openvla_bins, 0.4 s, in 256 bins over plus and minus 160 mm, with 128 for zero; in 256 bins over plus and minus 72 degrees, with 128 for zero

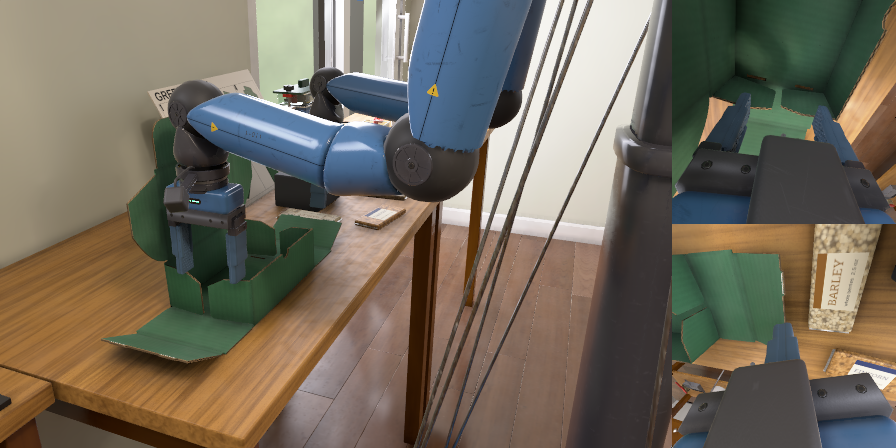R -35 -44 1149, -10 99 10, 26 -8 96, 0. L -178 62 827, -1 93 36, 94 13 -32, 75. Base. Camera 439, 0 -93 -36

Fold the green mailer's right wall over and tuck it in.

124 147 145 124 136 130 1 128 128 128 128 128 128 205 128 128 128
